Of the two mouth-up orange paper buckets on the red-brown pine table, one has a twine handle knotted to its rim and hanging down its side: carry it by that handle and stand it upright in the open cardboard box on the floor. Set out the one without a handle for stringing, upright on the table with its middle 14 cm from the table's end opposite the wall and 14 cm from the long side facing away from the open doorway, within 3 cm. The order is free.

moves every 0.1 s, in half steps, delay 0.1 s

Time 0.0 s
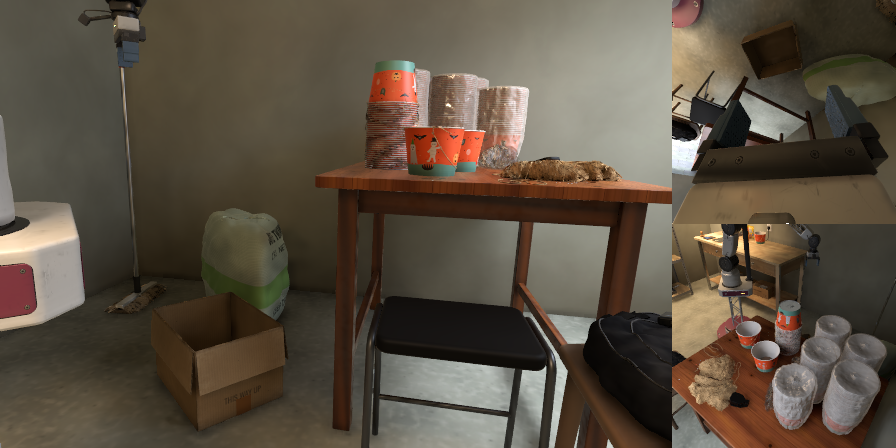C511 R353448564500600500445500583094e374318431

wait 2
Re500508496
R500500500
Re502512492
hold
Re500516491
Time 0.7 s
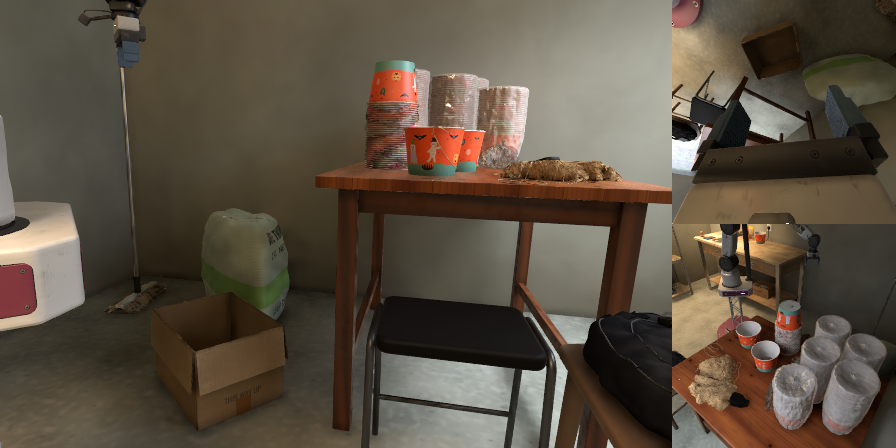C511 R353448564500600500445500583094e375319430

hold
Re501516489
R517504494503502502500
R538506485506502506500e518506471
R561510477510504508500e528498463
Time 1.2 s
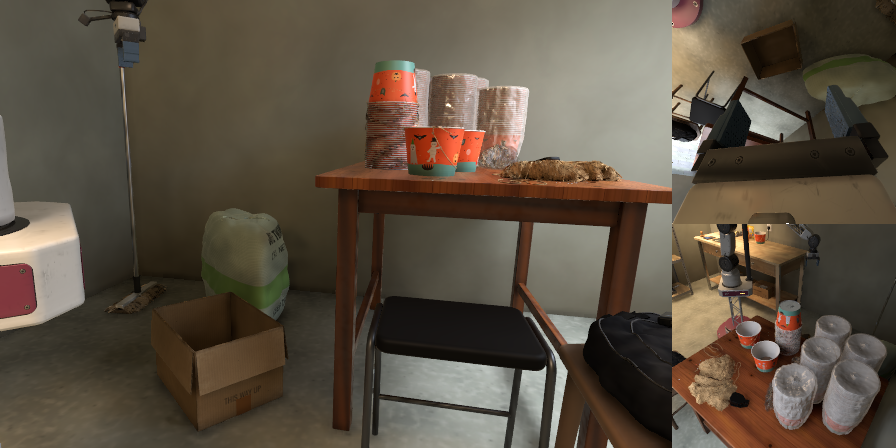C511 R354448563500600501445499584094e375322428

R577510472511506509500e532492456
R589514467513506510500
R594516463515506511500
R591516464513506510500e533498452
R585512470513506510500e529502457
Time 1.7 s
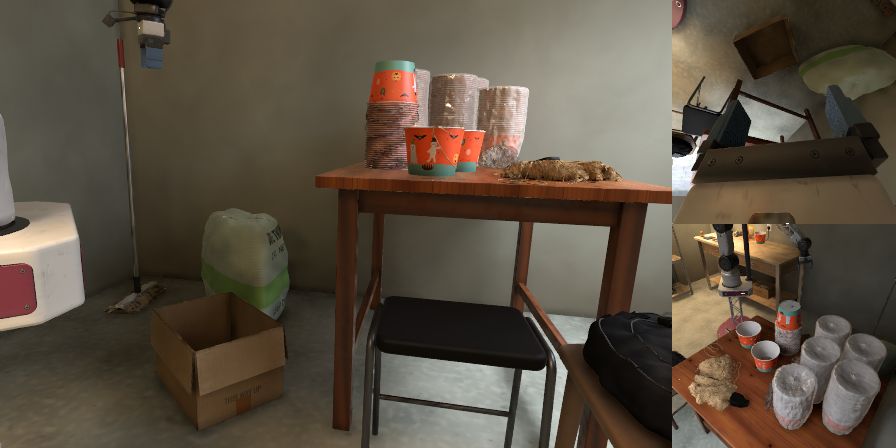C511 R374452556491599512450485585094e384321416

R584514469513506510500
R590514465513506510500
R596514464512506511500
R599516461514506512500
R601514462515506511500
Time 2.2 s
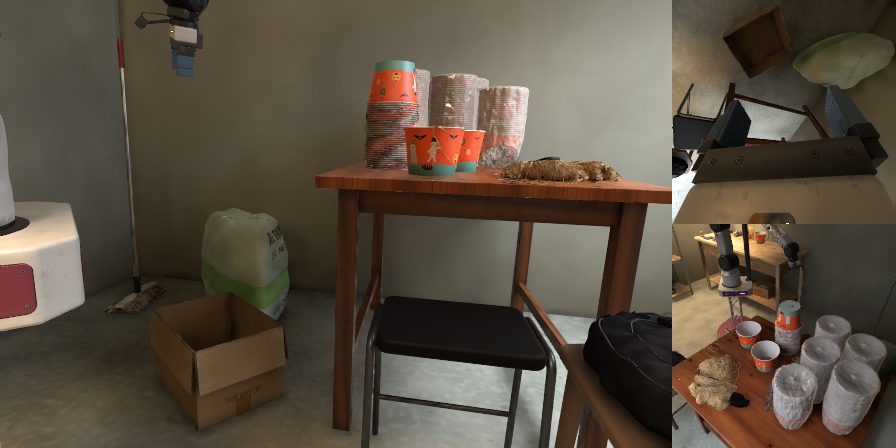C511 R398456547482596524457471585094e391320406

R599516461515508511500
R598516463515508511500
R598516463515506511500
R600514464515506511500
R601516462514508512500
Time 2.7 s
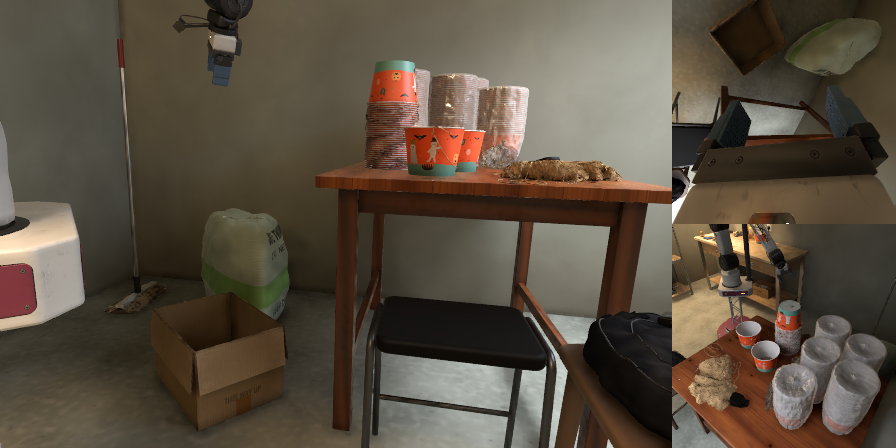C511 R425460537475589538466455582094e398322398

R599516461514508512500
R598514463515506511500
R600514464515506511500
R601516462515508511500
R599516461515508511500e532528495
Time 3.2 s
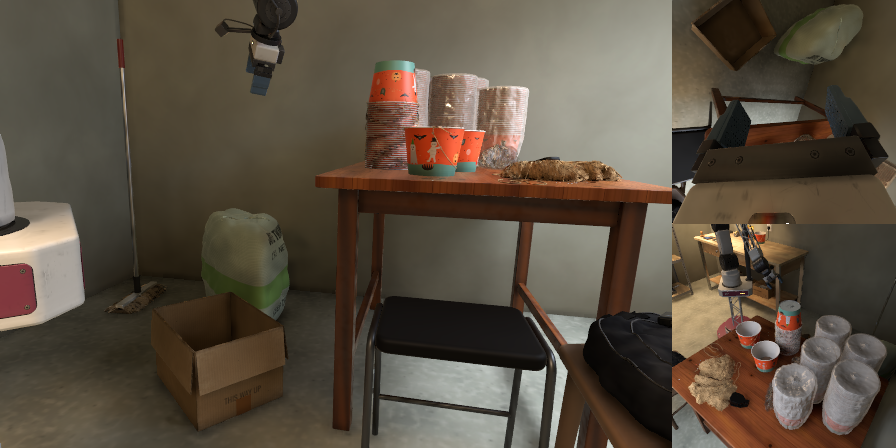C511 R452463527468580551476441577094e406327395

R598514463515508511500
R601514462514506512500
R601514462514506512500
R601514462515508511500
R598516463515508511500
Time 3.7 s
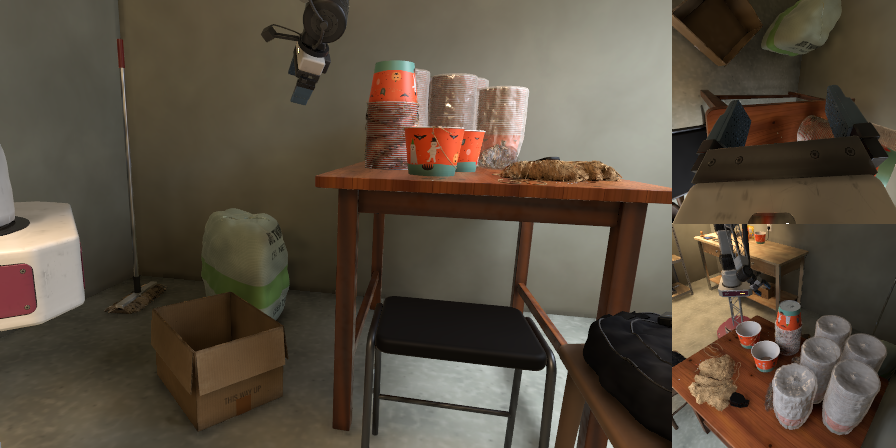C511 R479467517463568563488429569094e417333395

R600514464515508511500
R601514462514506512500
R601514462514506512500
R600516464515508511500
R602514465515508511500
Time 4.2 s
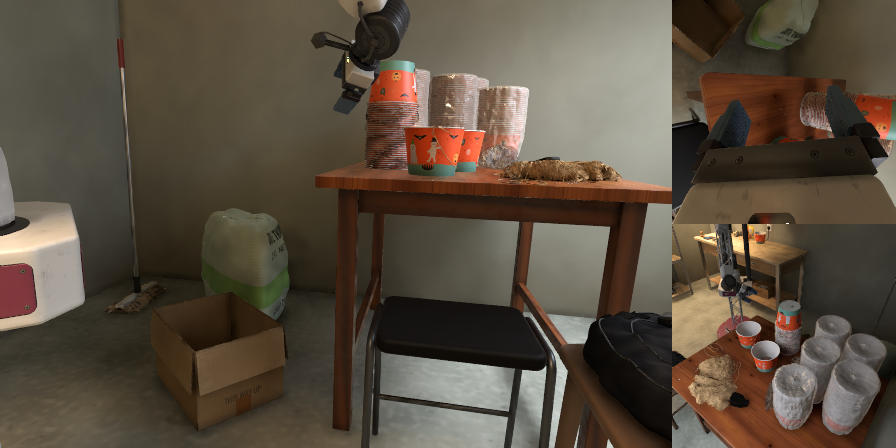C511 R505471507461555574501420560094e432340397

R602514465515508511500
R603514468517508511500
R602514472516506513500
R606514474514506512500
R607514477515508511500
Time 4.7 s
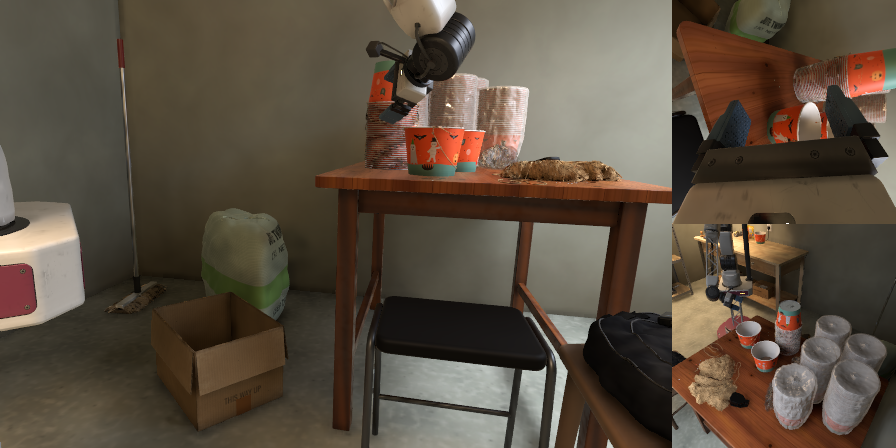C511 R533474498461539583513413547094e452350398

R606512481517508511500
R607514489516508513500
R609512497516508513500e576560508
R608512507517508511500
R603516516517508511500
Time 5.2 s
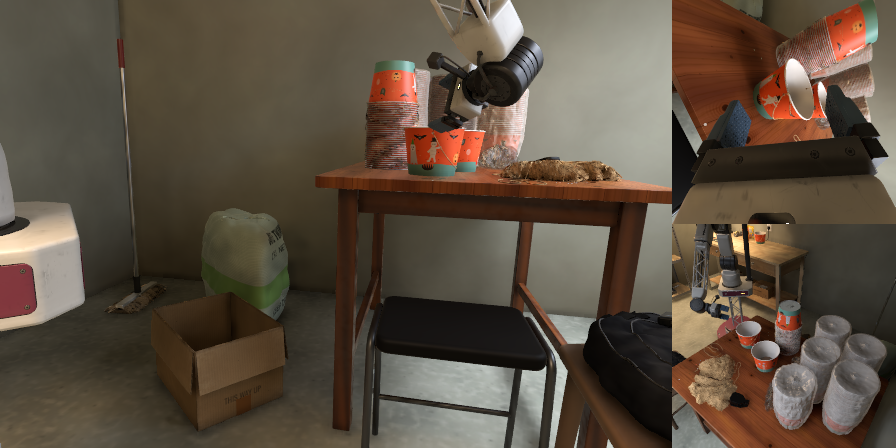C511 R562478494463523590526410534094e473363400

R598522525516508513500
R586530534517510514500
R561542543521510516500
R533550544521510516500
R510542535517508511500
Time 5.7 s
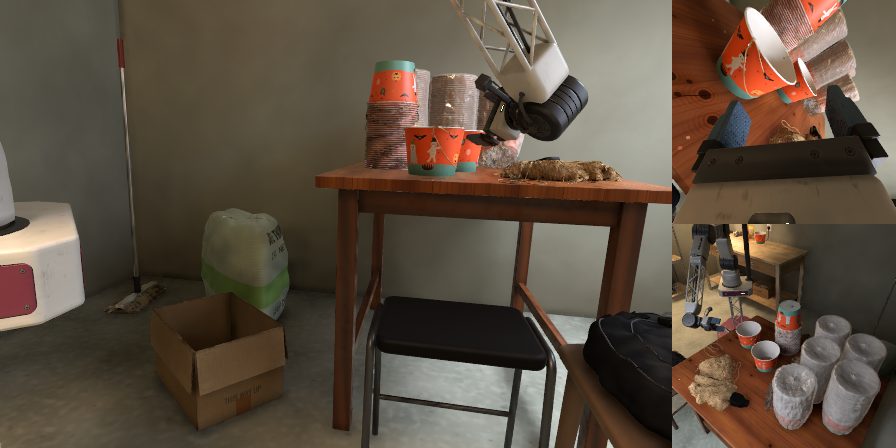C511 R585485501468504595539410517094e492381406

R496528523510506508500
R495512513
R497504505
hold
hold
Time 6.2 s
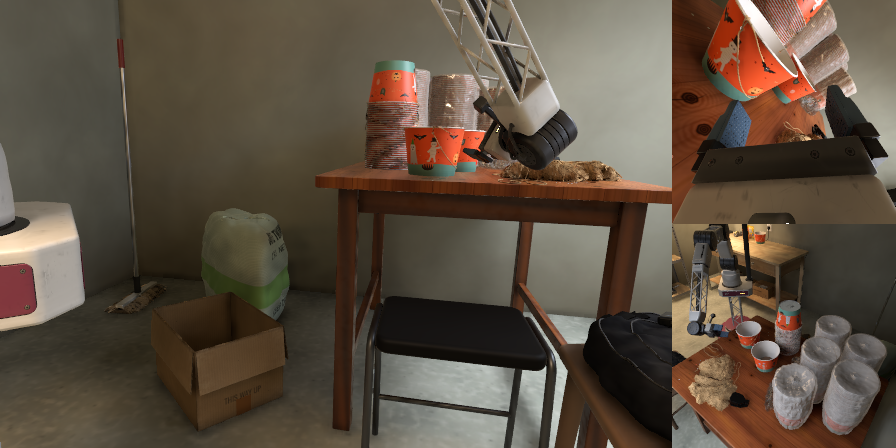C511 R586491506472494596545411508094e495388410

hold
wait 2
R503506506497506496500
R506512515494514494500
R507518524489522491500
R509522530488526489500
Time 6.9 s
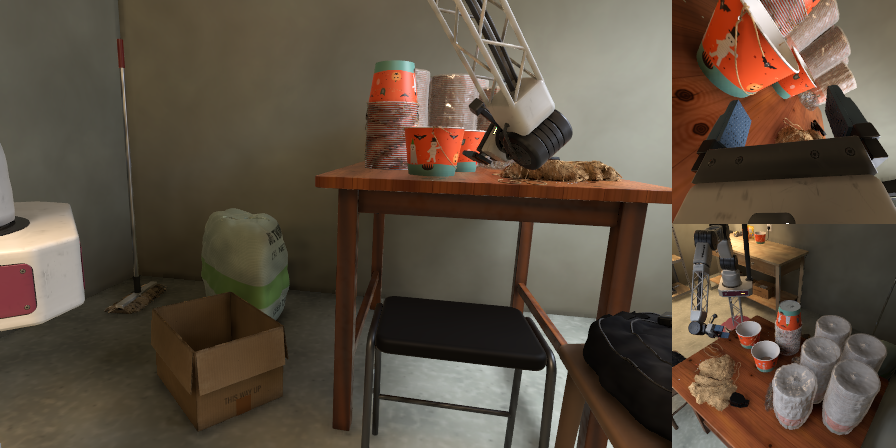C511 R587493508478498598543410508094e494388411

R510524531486530488500
R511526534484532487500
R510524535484532487500
R508524534486528488500
R499522531489522491500
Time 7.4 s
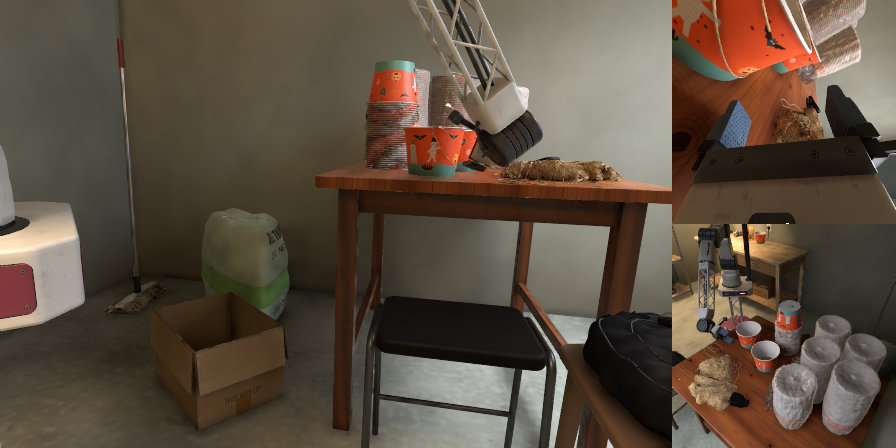C511 R590499517506512599535407509094e488385414

R490520531492516493500
R484512528496510495500
R481506526
R481502522
R483502518
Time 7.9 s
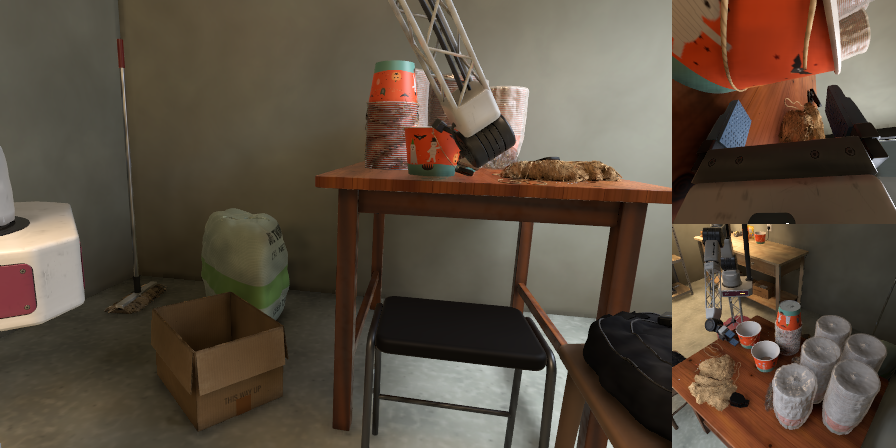C511 R587503525517516597532406510094e483385419

R489500512
R493500508
hold
hold
R498500499500500500460
R497500501500500500460
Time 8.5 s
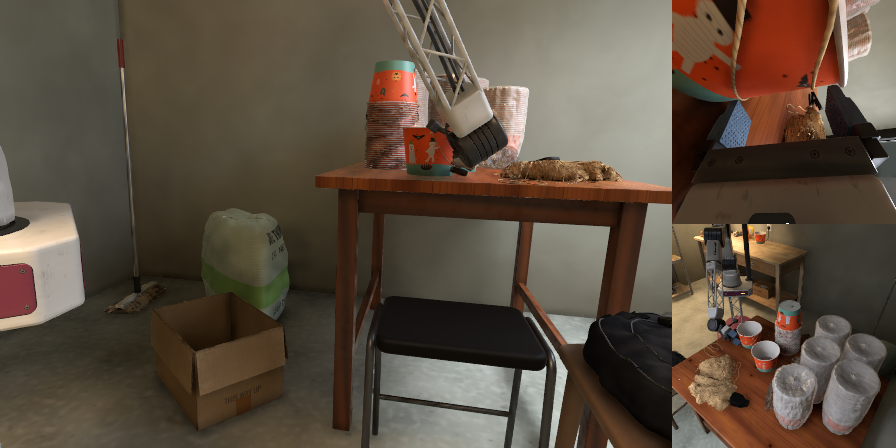C511 R584503527517516597532406510094e482384420

R499500502500500500460
R500500500500500500460
R500500500500500500460
R500500500500500500460
R500500500500500500460
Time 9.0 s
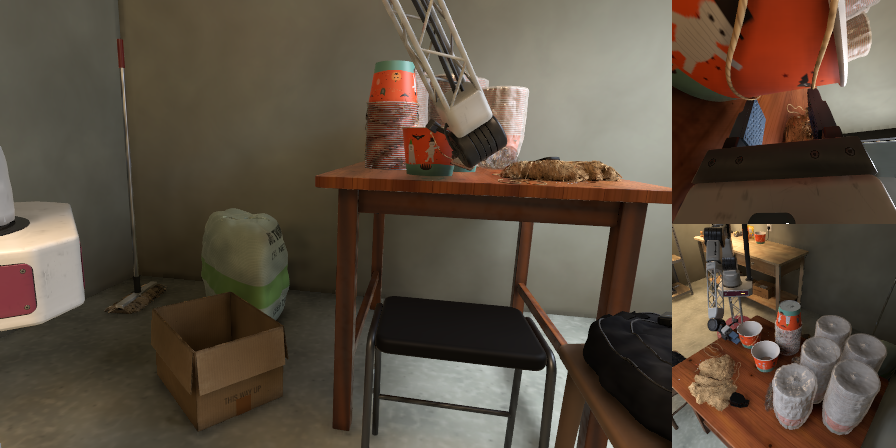C511 R584503527517516597532406510054e482384420

R500500500500500500462
hold
hold
hold
hold
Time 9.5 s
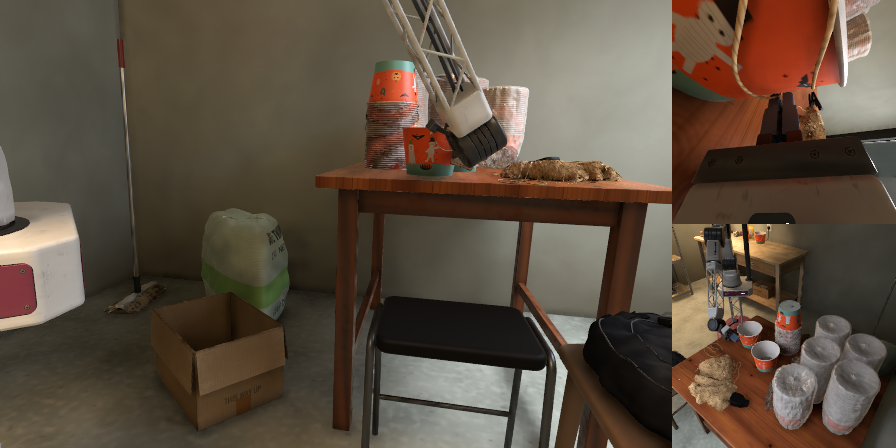C511 R584503527517516597532406510003e482384420

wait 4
R499500502
hold
hold
hold
R499500502
hold
R500498500500498500500
R504492500499494497500
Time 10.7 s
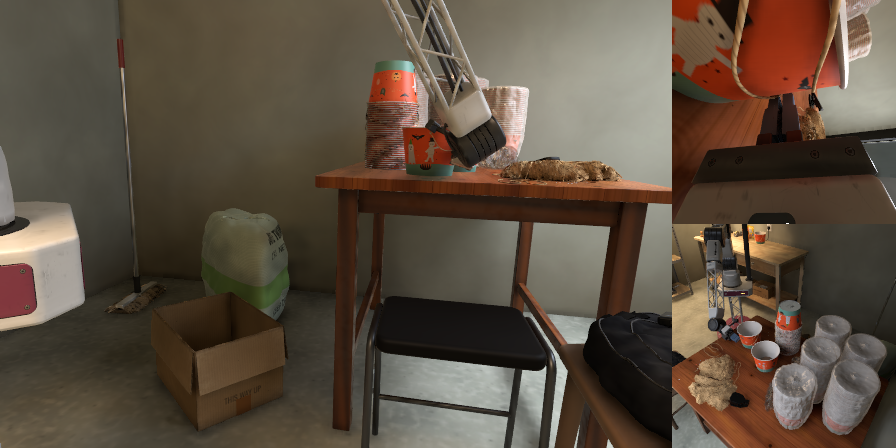C511 R584503528517516597532406510003e482384420

R510484499497488494500
R517474498496480491500
R520466497495474488500
R522458498496470486500
R519458499498468487500
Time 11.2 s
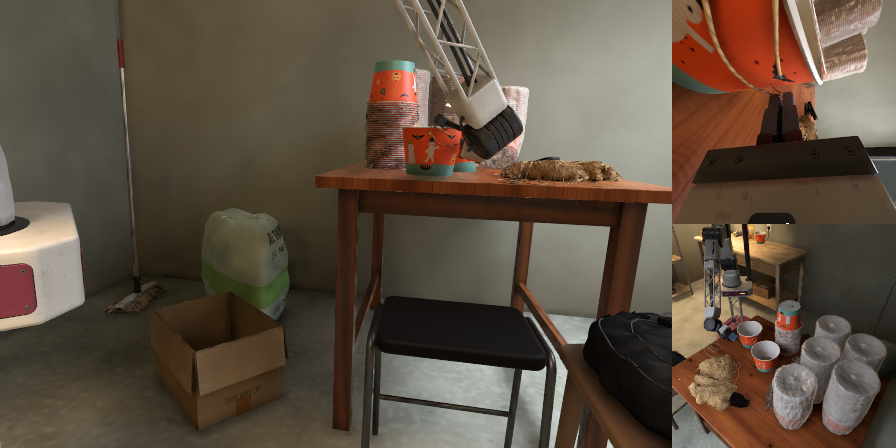C511 R587498527504518598524404517003e485384419

R513456501500466488500
R507454504502466488500
R500454504504466489500
R496452507506466490500
R491458509505466491500
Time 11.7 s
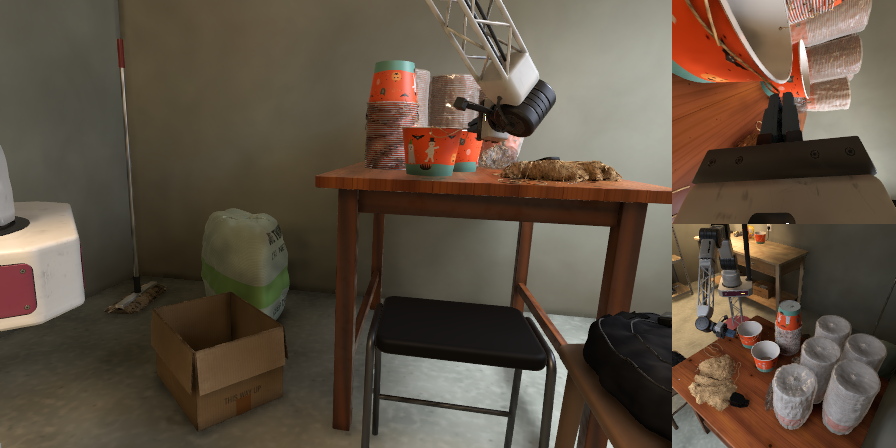C511 R589486528477519595507402521003e491384419

R483462511505466491500
R471470516506466494500
R462478518506466494500
R460484519503466495500
R462486518502470497500
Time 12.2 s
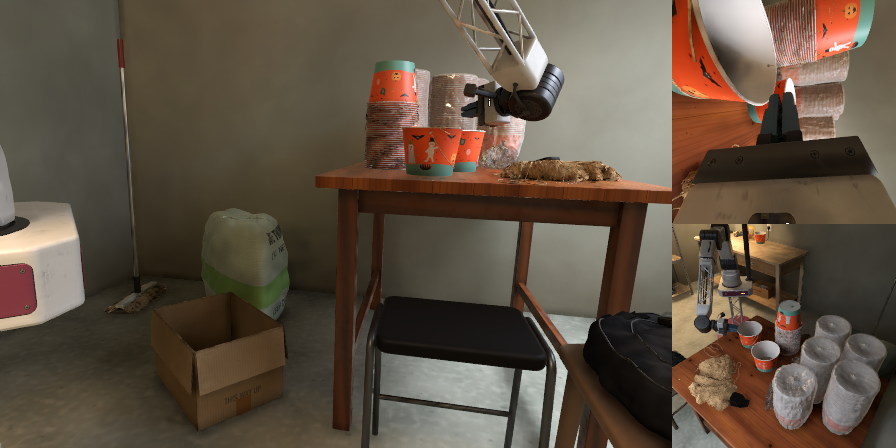C511 R584477531450517585494401516003e494386423

R470494513502478497500
R479494509502486497525
R483498509501492498500
R485502510
R485506510
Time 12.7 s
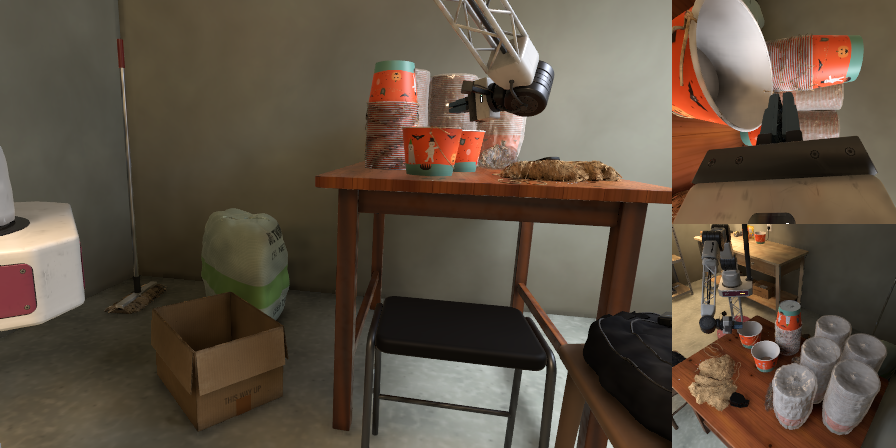C511 R576475534436518575488402513003e493387427

R486510508
R490512506e495510502
R491516504
R492518502
R492520502
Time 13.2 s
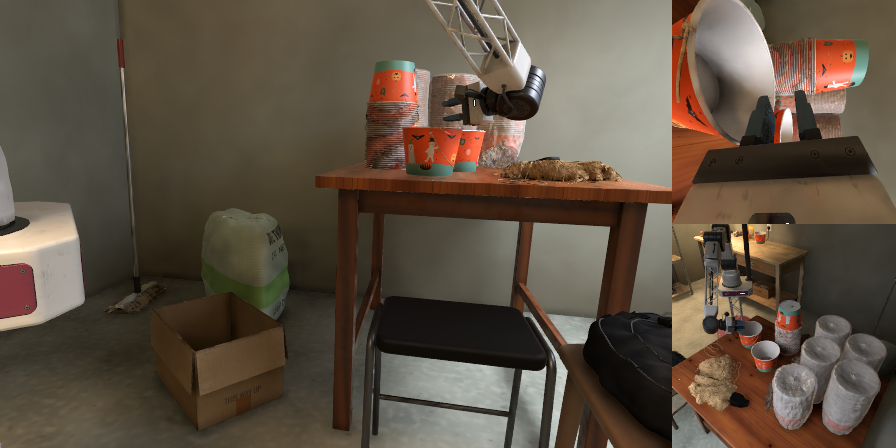C511 R573478537435518574488402513028e492388428

hold
R498504499
hold
hold
hold
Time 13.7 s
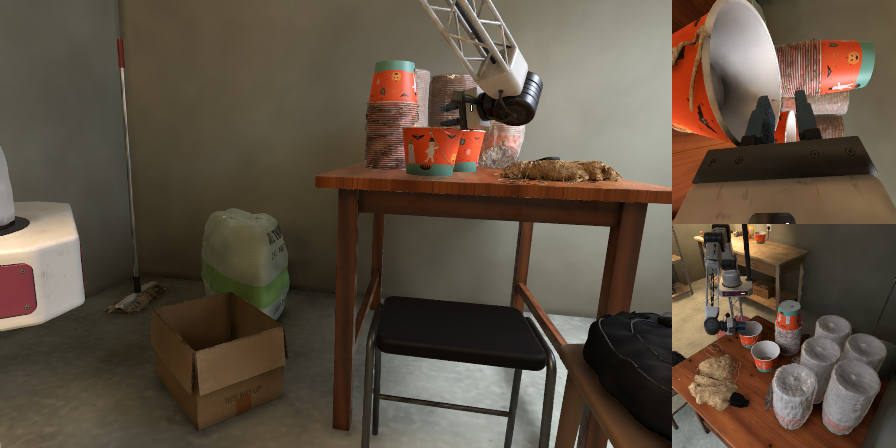C511 R572480537435518574488402513028e492389428

R513494484
R529488468
R544480449
R549480440501502503512
R547490437500508512500
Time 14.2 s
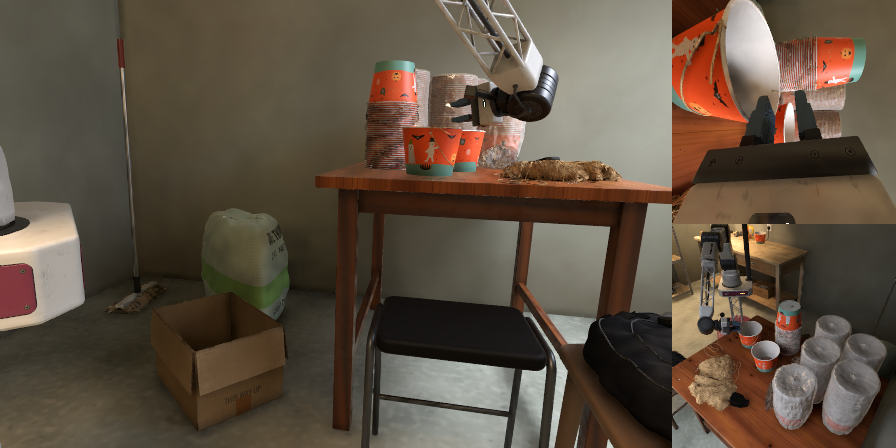C511 R579477529436518574488402513028e494388425

R538506441500516521525
R523518451497522526500
R511524465498524529524
R501530473498524529500
R499532477499524527513
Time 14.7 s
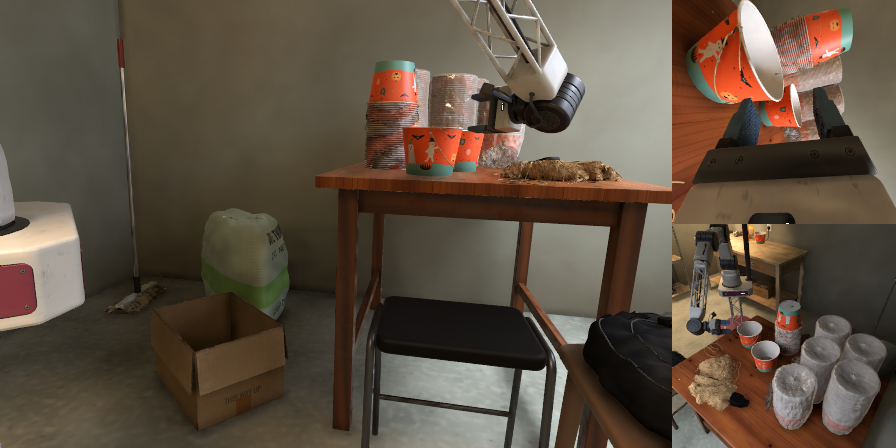C511 R586480516447506584511402514066e497388417

R498530478499524527500
R497532480500524530510
R497530480499522527500
R498528483498520524505
R499522486499516518500
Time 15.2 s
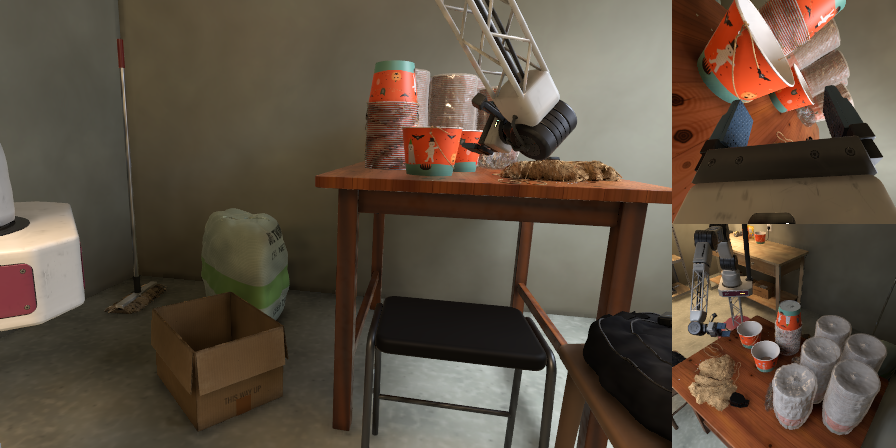C511 R585488510466496594538408510094e496387413

R499516490500510512500
R500508496499506506500
hold
hold
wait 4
R503504506497506496500
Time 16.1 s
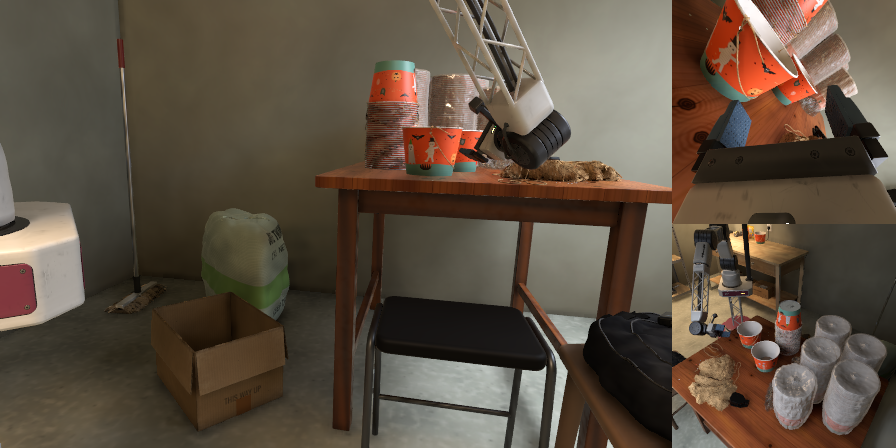C511 R585491509473495596545411508094e496386412

R506512515494512494500
R510518524490518492500
R513522530488524489500
R515524536485526485500
R512526536484528487500
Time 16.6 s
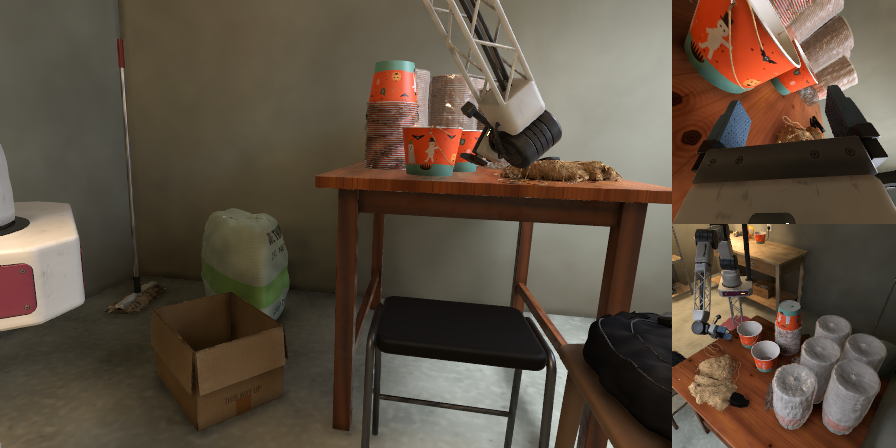C511 R587495513485502599541409508094e493385414

R512526536484528487500
R508526534486526488500
R499522534490520490500
R490518531492512493500
R483510527
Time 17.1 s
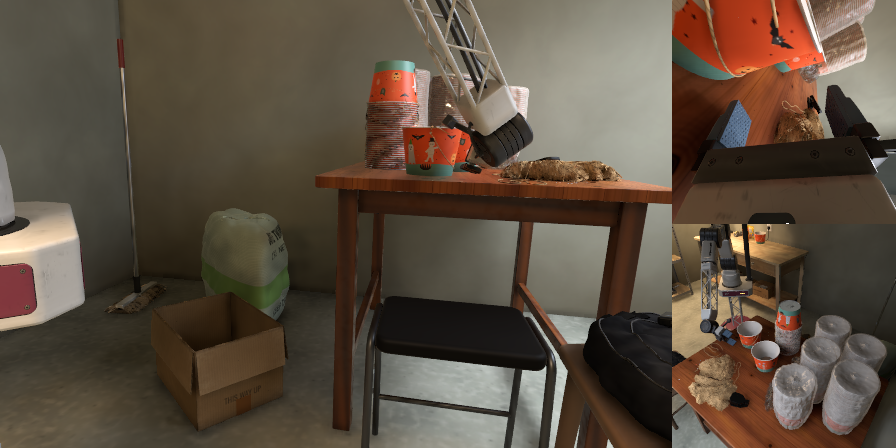C511 R589501523508514599532406511094e488384418

R478506522498502499500
R480502519500502500500
R484502516
R489500512
R493500505
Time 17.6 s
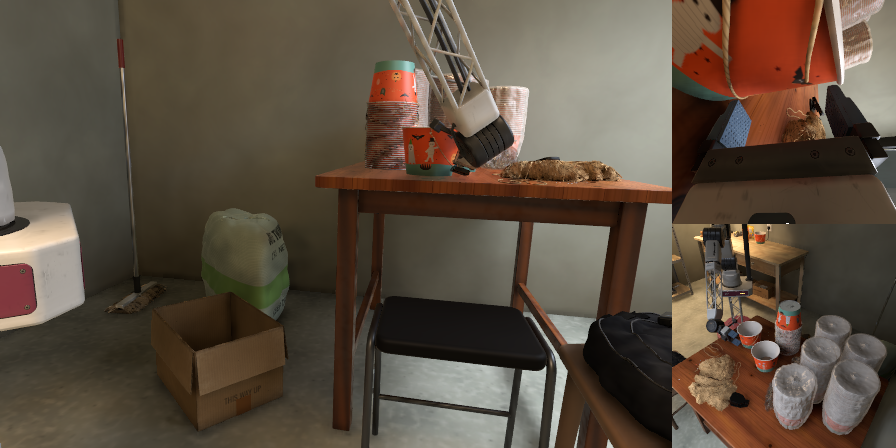C511 R585503528511516598531406512094e485384422

hold
R499500502
hold
hold
hold
